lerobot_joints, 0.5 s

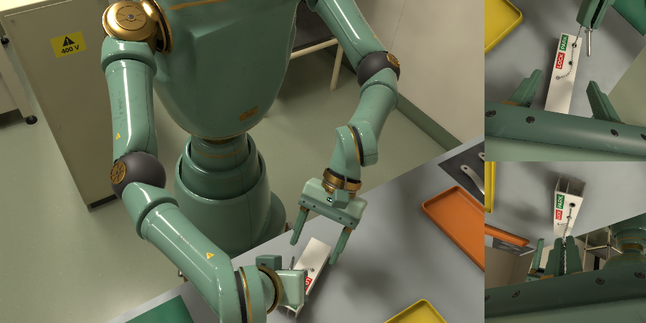R joints 75 29 -40 48 -138 133 9, 592 -242 953, -19 63 -76, -72 -61 -33, 5. L joints 76 -3 -67 68 -140 78 -26, 567 -153 928, 22 -53 -82, -92 -39 1, 70. Torso joints 292. Camera 827 -511 1645, -54 39 -75, 59 81 0
{"right_j1.pos": 74.9, "right_j2.pos": 29.3, "right_j3.pos": -40.1, "right_j4.pos": 48.2, "right_j5.pos": -138.5, "right_j6.pos": 133.3, "right_j7.pos": 9.2, "right_grip.pos": 4, "left_j1.pos": 75.6, "left_j2.pos": -2.6, "left_j3.pos": -67.2, "left_j4.pos": 68.0, "left_j5.pos": -140.4, "left_j6.pos": 77.9, "left_j7.pos": -26.4, "left_grip.pos": 64, "t1.pos": 292.2}

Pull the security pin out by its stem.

{"right_j1.pos": 75.2, "right_j2.pos": 22.4, "right_j3.pos": -35.5, "right_j4.pos": 43.9, "right_j5.pos": -141.7, "right_j6.pos": 122.5, "right_j7.pos": 41.0, "right_grip.pos": 0, "left_j1.pos": 80.7, "left_j2.pos": 5.2, "left_j3.pos": -66.1, "left_j4.pos": 81.0, "left_j5.pos": -137.9, "left_j6.pos": 86.4, "left_j7.pos": -23.9, "left_grip.pos": 64, "t1.pos": 293.1}
